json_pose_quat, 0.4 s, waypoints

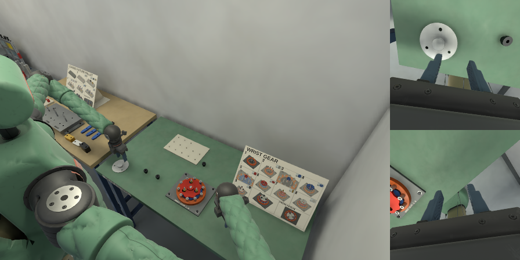R 529 -397 183, 0 0 -100, -33 -94 0, 48. L 407 322 115, 1 0 -100, 23 -97 0, 50. Base. Camera 123 -678 1159, 50 55 -67, 73 -69 -3
{"right": {"position": [0.529, -0.397, 0.183], "rotation": [0.002, -0.986, 0.168, 0.001], "gripper": 0.048}, "left": {"position": [0.407, 0.322, 0.115], "rotation": [0.001, -0.993, -0.115, -0.003], "gripper": 0.050}, "base": [0.000, 0.000, 0.000]}

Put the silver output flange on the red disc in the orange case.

{"right": {"rotation": [0.001, -0.986, 0.168, 0.002]}, "left": {"position": [0.391, 0.369, 0.087], "rotation": [0.001, -0.992, -0.124, -0.003]}, "base": [0.000, 0.000, -0.001]}
